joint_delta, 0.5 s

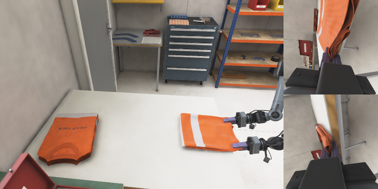R joints -11 3 -59 46 64 17 132, 303 -106 11, 96 -1 -27, -27 1 -96, 10. L joints -7 4 -71 43 70 9 -42, 306 102 11, 96 -1 -27, -27 0 -96, 10. Torso joints 616. Base. Camera 768 828 869, 8 -81 -58, -100 -9 0

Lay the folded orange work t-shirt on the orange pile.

R490534482575491453467495 L496540483586490453460495 B500500500
